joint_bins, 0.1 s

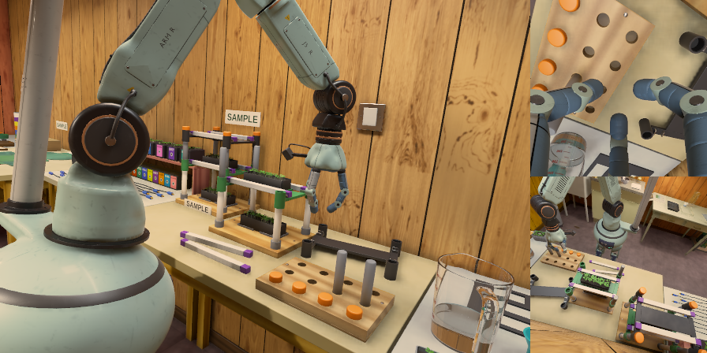R joints 29 16 113 7 45 -33, 370 -206 194, 0 2 -100, 100 -1 0, 33, tips 0 -24 147, 21 12 146, -21 13 147. Torso joints 270. Base. Camera -312 -557 401, 78 60 -19, 62 -78 8

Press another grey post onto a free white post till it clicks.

138 131 128 130 125 116 58 128 128 128 128 128 128 128 128 128 128 128 128 128
